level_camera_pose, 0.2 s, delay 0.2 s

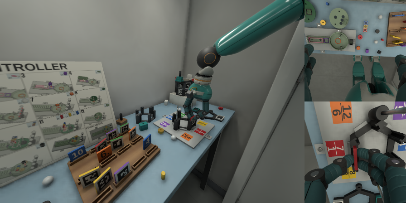R 182 220 393, -4 100 6, -66 -7 74, 3, tips 0 -10 145, 12 10 146, -12 10 146. L -312 -33 40, 0 100 0, 74 0 67, 126, tips 0 75 145, 12 -74 147, -12 -74 147. Base. Head -42 21. Camera 288, 0 36 93, 100 0 0
R545555348496600506434493574003t500500500i500500500m500500500 L422492260500600500574500567126t500500500i500500500m500500500 B500500500 E500500

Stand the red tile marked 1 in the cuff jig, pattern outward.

R545555348496600506434493574015t500493500i500506500m500506500
